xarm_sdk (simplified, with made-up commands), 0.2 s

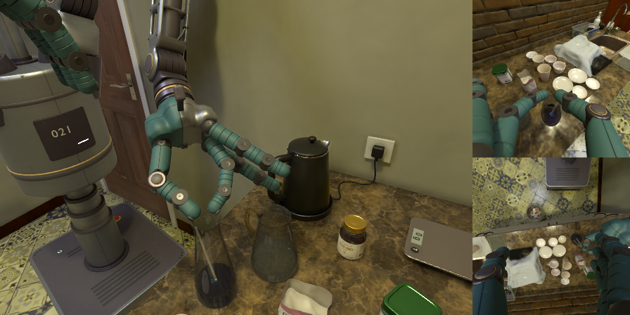R 685 -195 493, 0 0 -100, 0 100 0, 202, tips 0 -119 232, 37 117 235, 0 117 235, -37 117 235. L 807 25 242, 73 -40 -55, -48 -88 0, 13, tips 0 22 231, 37 -159 212, 0 -19 234, -37 -159 212. Camera 1155 -222 581, -61 61 -50, 73 68 -7
right.set_servo_cartesian([685.1, -194.8, 493.1, -180.0, -0.1, 180.0])
right.set_gripper_position(850)
right.move_thumb(0.0, -119.1, 232.0)
right.move_index(36.8, 116.5, 234.7)
right.move_middle(0.0, 116.5, 234.6)
right.move_ring(-36.8, 116.5, 234.6)
left.set_servo_cartesian([806.8, 24.6, 242.1, 179.7, -56.7, -28.1])
left.set_gripper_position(53)
left.move_thumb(0.0, 22.1, 231.4)
left.move_index(36.8, -158.7, 211.6)
left.move_middle(0.0, -18.7, 234.3)
left.move_ring(-36.8, -158.7, 211.6)

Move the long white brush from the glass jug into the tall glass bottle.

right.set_servo_cartesian([685.2, -194.9, 493.0, -180.0, -0.1, 180.0])
right.move_thumb(0.0, -119.0, 232.1)
right.move_index(36.8, 116.3, 234.7)
right.move_middle(0.0, 116.3, 234.7)
right.move_ring(-36.8, 116.3, 234.7)
left.set_gripper_position(54)
left.move_thumb(0.0, 22.6, 231.4)
left.move_index(36.9, -162.7, 207.6)
left.move_middle(0.0, -18.6, 234.2)
left.move_ring(-36.9, -162.7, 207.6)
